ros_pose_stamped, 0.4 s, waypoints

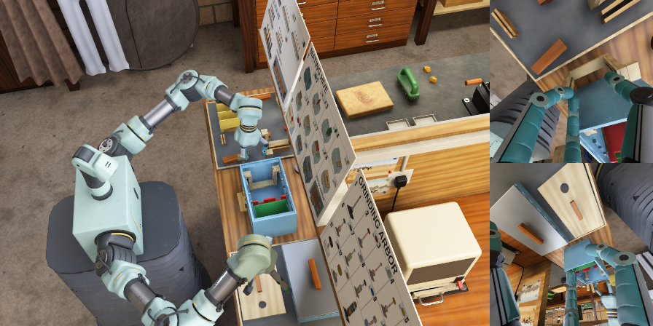R 485 -321 229, 13 34 -93, -50 84 23, 101, tips 0 -109 130, 29 16 146, -29 17 147. L 508 161 114, -11 0 -99, 99 -1 -11, 37, tips 0 64 147, 8 0 146, -7 0 146. Base. Camera 414 -936 1527, 5 60 -80, 98 -16 -7
right_pose: {position: {x: 0.4848, y: -0.3212, z: 0.2289}, orientation: {x: -0.243, y: 0.952, z: 0.151, w: 0.109}}
right_gripper: {position: 0.1013}
right_thumb: {thumb_x: 0.0000, thumb_y: -0.1094, thumb_z: 0.1301}
right_index: {index_x: 0.0290, index_y: 0.0164, index_z: 0.1463}
right_middle: {middle_x: -0.0287, middle_y: 0.0166, middle_z: 0.1468}
left_pose: {position: {x: 0.5082, y: 0.1607, z: 0.1137}, orientation: {x: -0.709, y: -0.703, z: 0.039, w: 0.040}}
left_gripper: {position: 0.0369}
left_thumb: {thumb_x: 0.0000, thumb_y: 0.0643, thumb_z: 0.1469}
left_index: {index_x: 0.0076, index_y: -0.0002, index_z: 0.1455}
left_middle: {middle_x: -0.0075, middle_y: -0.0002, middle_z: 0.1463}
base: {forward: 0.0000, left: 0.0000, turn_left: 0.000}

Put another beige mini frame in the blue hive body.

right_pose: {position: {x: 0.4840, y: -0.3215, z: 0.2292}, orientation: {x: -0.243, y: 0.952, z: 0.151, w: 0.109}}
right_gripper: {position: 0.1017}
right_thumb: {thumb_x: 0.0000, thumb_y: -0.1099, thumb_z: 0.1305}
right_index: {index_x: 0.0291, index_y: 0.0166, index_z: 0.1463}
right_middle: {middle_x: -0.0282, middle_y: 0.0164, middle_z: 0.1466}
left_pose: {position: {x: 0.5121, y: 0.1405, z: 0.2324}, orientation: {x: -0.702, y: -0.710, z: 0.036, w: 0.036}}
left_gripper: {position: 0.0693}
left_thumb: {thumb_x: 0.0000, thumb_y: 0.0888, thumb_z: 0.1399}
left_index: {index_x: 0.0102, index_y: -0.0169, index_z: 0.1495}
left_middle: {middle_x: -0.0099, middle_y: -0.0167, middle_z: 0.1502}
